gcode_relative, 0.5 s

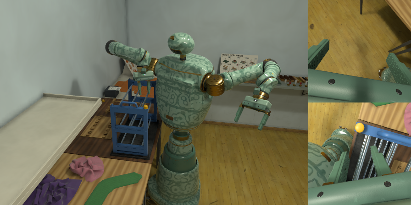R 332 -52 438, 11 21 -97, 89 -46 0, 42. L 244 528 441, 63 0 -78, -18 -97 -15, 110. Base. Camera 1207 822 1004, -66 -60 -46, -68 73 2

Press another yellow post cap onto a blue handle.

T1 G91 G1 X-0.3 Y-0.1 Z0.1
M100 (base) -85.1 -59.0 -6.4
